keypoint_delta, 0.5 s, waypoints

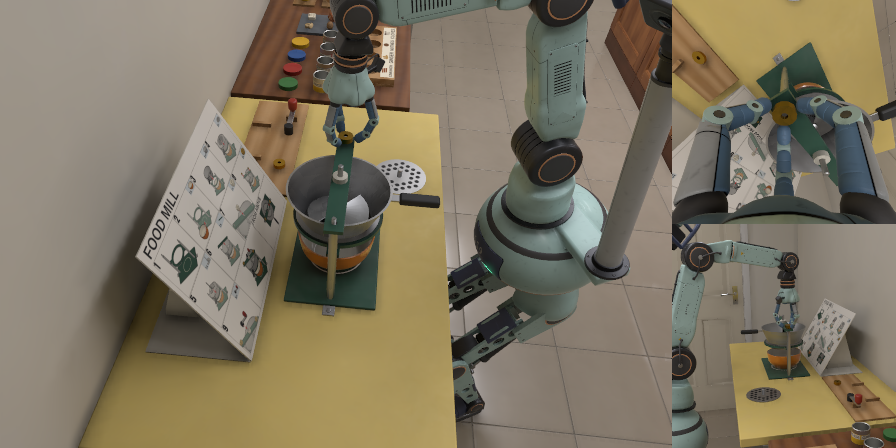R 43 651 897, -1 100 0, 36 0 -93, 35, tips 0 -25 147, 22 12 146, -22 13 147. Base. Camera 882, 3 71 70, 100 -4 0

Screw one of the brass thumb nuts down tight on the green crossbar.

R501500500505500492496500507t500505500i496498500m504498500 B500500500
